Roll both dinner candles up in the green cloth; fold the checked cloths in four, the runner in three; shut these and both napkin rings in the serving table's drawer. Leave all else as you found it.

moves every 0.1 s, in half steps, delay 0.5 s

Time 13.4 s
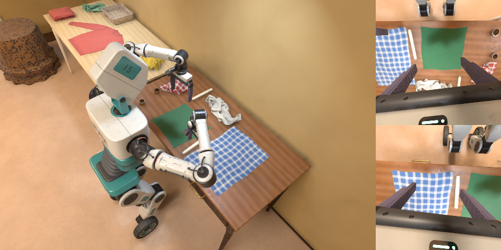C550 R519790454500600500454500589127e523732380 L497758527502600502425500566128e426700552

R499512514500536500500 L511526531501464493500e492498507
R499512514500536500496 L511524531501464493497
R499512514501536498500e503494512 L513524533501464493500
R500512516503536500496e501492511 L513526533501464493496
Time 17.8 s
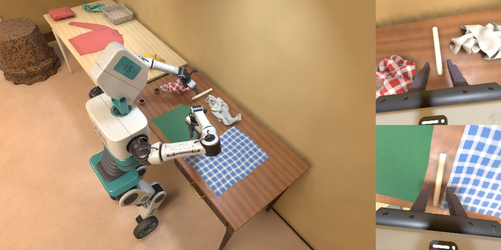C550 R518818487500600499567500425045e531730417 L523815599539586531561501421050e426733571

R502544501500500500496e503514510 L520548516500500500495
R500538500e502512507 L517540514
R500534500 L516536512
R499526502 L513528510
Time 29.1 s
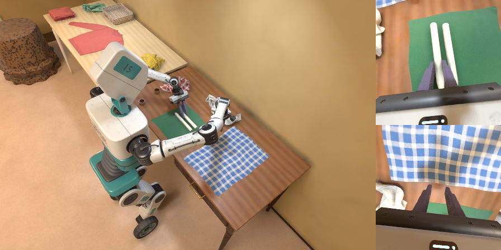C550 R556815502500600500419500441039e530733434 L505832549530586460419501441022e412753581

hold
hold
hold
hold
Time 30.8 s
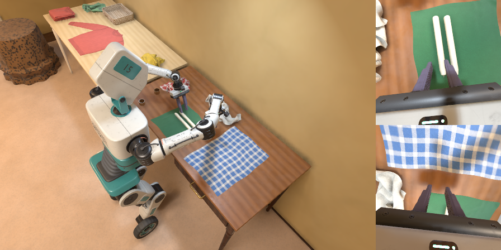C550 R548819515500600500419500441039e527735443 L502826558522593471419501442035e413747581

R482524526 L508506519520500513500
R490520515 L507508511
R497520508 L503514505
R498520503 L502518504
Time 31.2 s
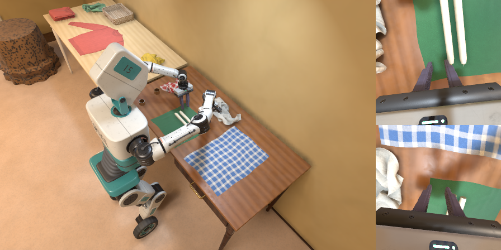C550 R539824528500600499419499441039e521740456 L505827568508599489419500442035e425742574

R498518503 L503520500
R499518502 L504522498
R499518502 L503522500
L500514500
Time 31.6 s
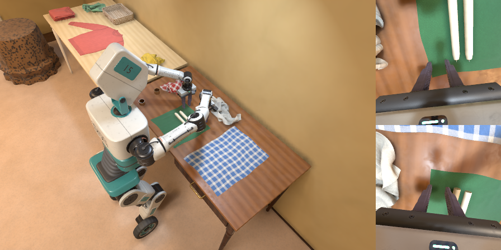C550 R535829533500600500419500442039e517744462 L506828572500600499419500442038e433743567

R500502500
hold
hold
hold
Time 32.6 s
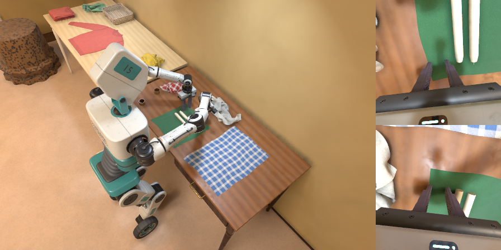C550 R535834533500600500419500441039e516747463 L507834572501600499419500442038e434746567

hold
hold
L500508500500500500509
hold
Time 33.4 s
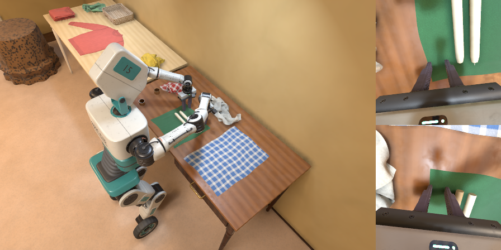C550 R535835534500600500419500441036e516748464 L507835572500600500419500442035e435747566

R495508496 L495510496
R492508494499500502490 L492510494499500502490
R492508494 L489508494499500502490
R492508494500500500490 L491508495500500500492
R492508494 L491508495
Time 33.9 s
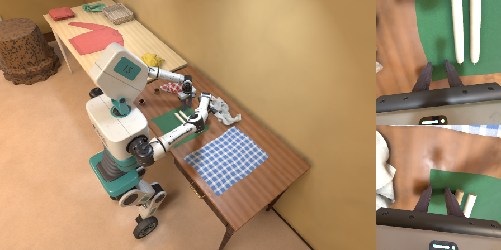C550 R535835534500600500419500441036e516748463 L507835572500600500419500442037e435747566

R494508495497500500493 L492510497499500502494
R495508493 L492510497
R495508493499500502495 L492510497500500500496
R497510495
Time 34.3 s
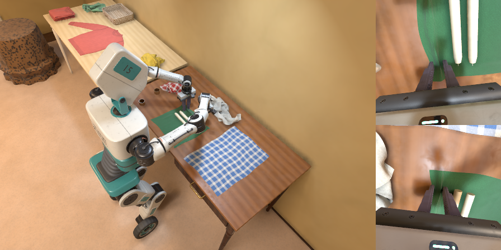C550 R534835533500600500419500442020e517747462 L506835571500600500419500442019e434746567

R497510498 L494510498499500502495
hold
R497508498
hold
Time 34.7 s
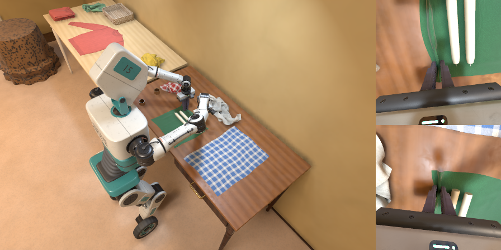C550 R532835532500600500419500442008e518746462 L505835570501600500419500442008e433746568

R498510496
hold
hold
hold
R497508498
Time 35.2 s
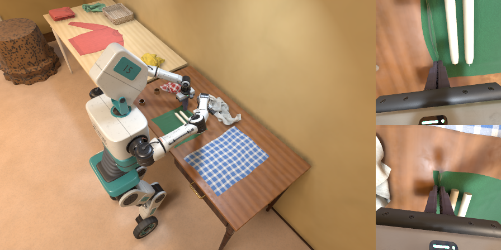C550 R532835532500600500419500442008e518746461 L504835570501600500419501442002e432745568

hold
L496512499
R500510497
L496510499
hold
hold
hold
hold
L497512500
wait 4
L496510499
hold
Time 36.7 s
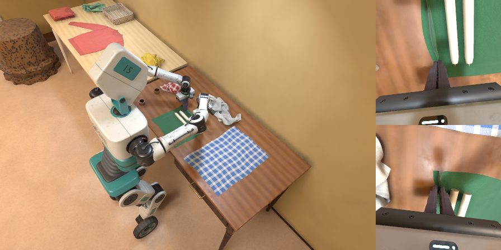C550 R532835532500600500419500442008e518746461 L504835570501600500419501442002e432745569

hold
L497512500
hold
hold
L497510500
hold
hold
L497512500
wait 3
L497510500
hold
hold
L497512500
hold
hold
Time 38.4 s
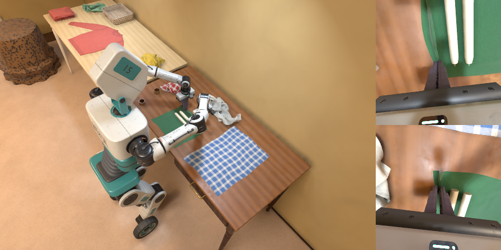C550 R532835532500600500419500442008e518746461 L504835570501600500419501442002e432745569

hold
L497510500
hold
hold
L497512500
hold
hold
hold
L497510500
hold
hold
L497512500
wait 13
R502502501500500500500
hold
hold
hold
R500502500500500500506
hold
hold
hold
R500502500499500502493
R502502501499500502493
R502502501500500500493
R500502500500500500495
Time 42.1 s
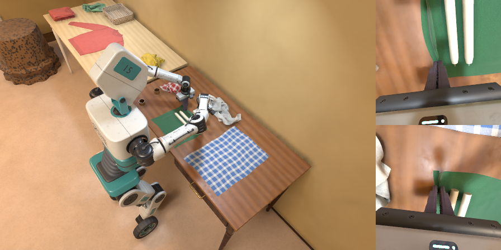C550 R532835532500600501419501442009e518746461 L504835570501600500419501442002e432745569

hold
hold
hold
hold
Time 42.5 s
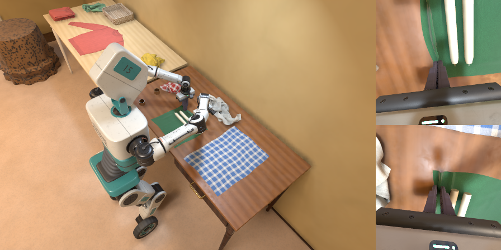C550 R532835532500600500419500442007e518746461 L504835570501600500419501442002e432745569

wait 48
R502504501
R502504501498500499500
hold
hold
R498498499504500495500 L496502499504500498500
R495494496507500491500 L494494498508500493500
R494486495509500489500 L492486497509500489500
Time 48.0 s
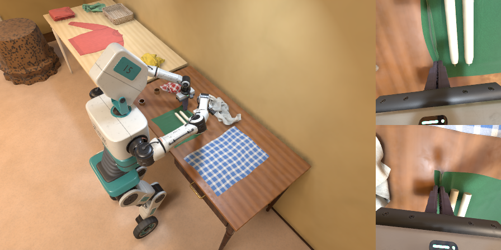C550 R532835532500600500419500442006e518746461 L504835570501600500419501442002e432745569

R494480495510500487500 L494480495508500486500
R494482495510500487500 L494482495510500487500
R492484494510500487500 L492484494509500489500
R491484493510500487500 L491484493510500487500
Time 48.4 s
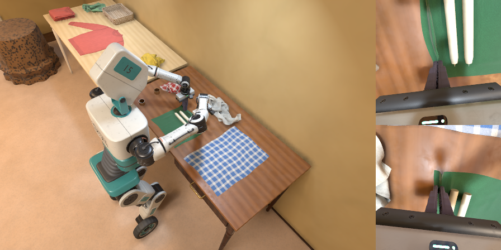C550 R532835531503600501419503442006e519745460 L504835570502600502419503442002e431745569

R491486493511500486500 L489484494511500486500
R489486491511500483500 L489486491511500483500
R481490492511498483500e501480488 L489488491511500483500
R463500502507492491500e522552479 L489492494510500487500
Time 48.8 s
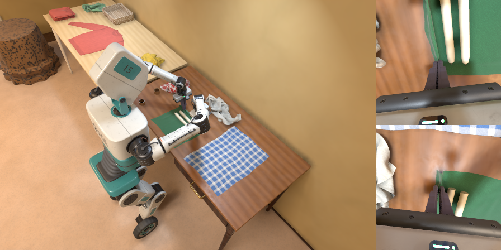C550 R530831530512599509420515442006e522738455 L502831569512599509420515443002e425739573

R476500501505494494500e538624458 L494496495506500492500
R515494491506506492500e530634452 L495498496505500494500e496500502
R523492487506508492500e514578465 L495498496505500494500e494490501
R507496491506504492500e505528484 L494496495505500494500
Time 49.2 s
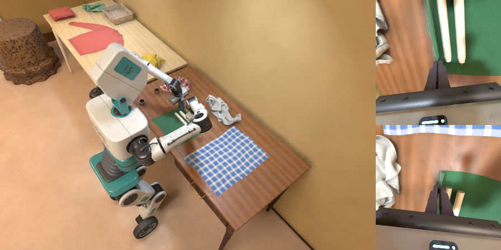C550 R528828528524596517423529444006e523731450 L500828567523596517422529444002e419733576

R492498494506500489500e500550487 L491496493507500491500
R486498492510500485500e496590476 L488496493511500486500
R487498487512500481500e489598476 L486496489511500483500e483506509
R487498487512500481500e484588478 L483498489511500483500e479524517
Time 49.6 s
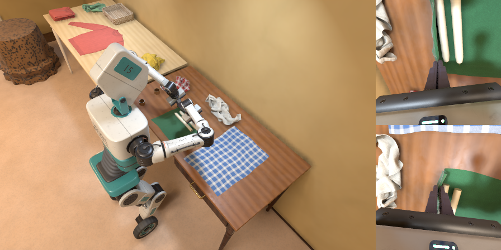C550 R526827528530593522425537445006e528750443 L498827566530593522424537446002e416731577

R486498489512500481500e479576481 L483498489514500483500e483528512
R486500489514502483500e478566483 L486498489514500483500
R484500488512502484500e480558484 L486500489512500484500
R486502489511500483500e478550486 L485502490511500483500
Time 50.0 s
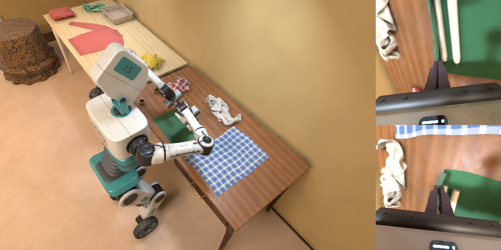C550 R524826526538588528429547448006e528762439 L496826564538588528428547449002e414729577

R489502491508500486500e481540488 L485504490512500484500
R491502493506500489500e487526490 L487504490511500486500
R495502496505500494500e494514495 L492504491507500491500
Re497506498
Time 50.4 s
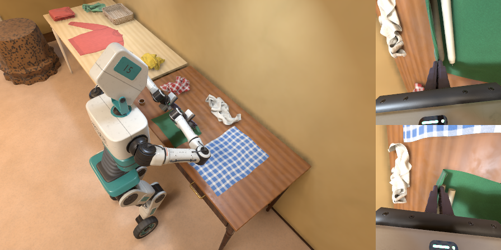C550 R521825523549579536435561454006e524779434 L493825562549580536435560454002e411733580

hold
hold
R498500499
hold
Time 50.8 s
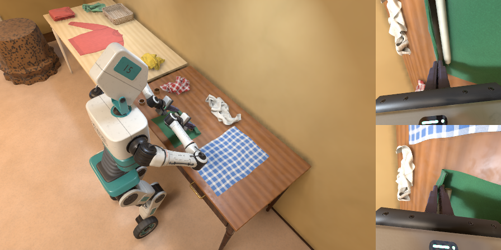C550 R518826521556572541442569457006e521788431 L490826559557571542442571459002e411738581

R498500499 L498500499
R492500494499500502500 L491500495499500502500
R486500489498500503500 L486500492498500503500
R484500488496500505500 L486498489496500502500
R484502488 L486500489498500503500
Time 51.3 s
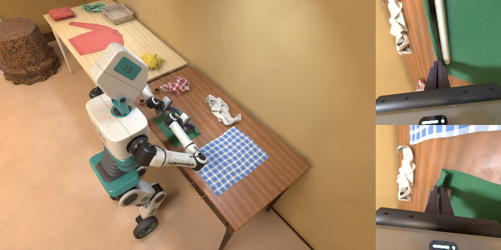C550 R518826522556572541442570458006e520789431 L489826559557570542443571460002e411739581

R483500489496500502500 L486500489498500503500
R485500490496500502500 L486500489498500503500
R487500490498500503500 L487500490496500505500
R487502490498500503500e494512498 L489500491496500505500
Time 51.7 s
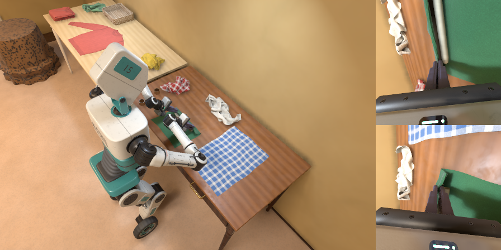C550 R517826520555573541441569457006e520789431 L488826558557571542442570459002e411739581

R487502490498500503500 L489500491498500503500
R486502492498500503500 L489502494498500503500
R488502493 L489502494498500503500
R491502493498500503500 L491502493498500503500
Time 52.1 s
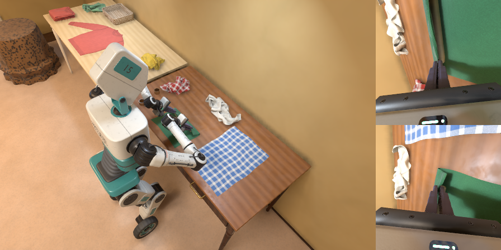C550 R513826518554575539440566456006e519790432 L485826556555573540440568457002e410738581

R491502493 L491502493498500503500
R491502493499500502500 L492502494498500503500
R491504493499500502500 L492504494498500503500
R494504495 L494504495
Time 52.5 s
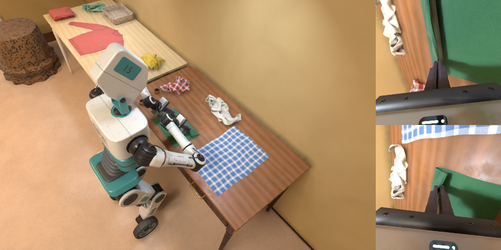C550 R510826516552577538438564454006e518791431 L482826554553576538438565456002e409738582

R497502498499502502500 L495502496499500502500
R498500499
hold
hold
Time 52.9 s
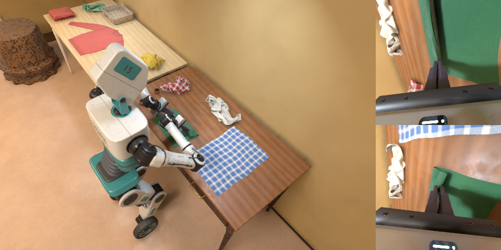C550 R508827514551578537437562454006e518792431 L480827553551578537437563455002e408737582

hold
hold
hold
R500498500
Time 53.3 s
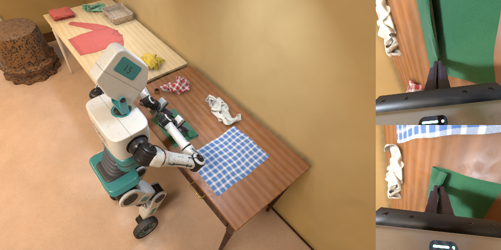C550 R507827514550579536436562454006e518793432 L479827552550579536436562454002e408737582

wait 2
R498504499499498502500 L500504500
R498508499 L500506500499500502500
R500508497500500503500 L498506499498500503500e507492495
R501506498500500503510 L498504499498500503515e507490495
R500502500e496506499 Le501498498
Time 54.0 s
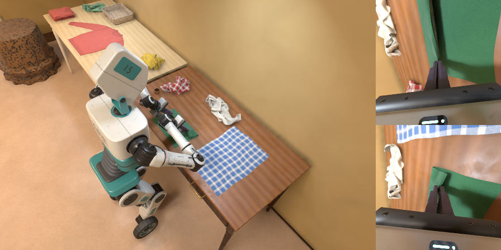C550 R507827513550579536436562454006e518793432 L479827552550579536436562454002e408737582

hold
hold
R500498500500500500517 L502500501500500500516
R500500500
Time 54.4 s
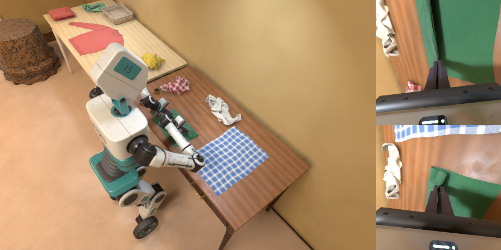C550 R507828513548580536435560453006e518793430 L479828552549580535435560454002e409736581

L500500500
hold
R500500500500500500517 L500500500500500500517
hold
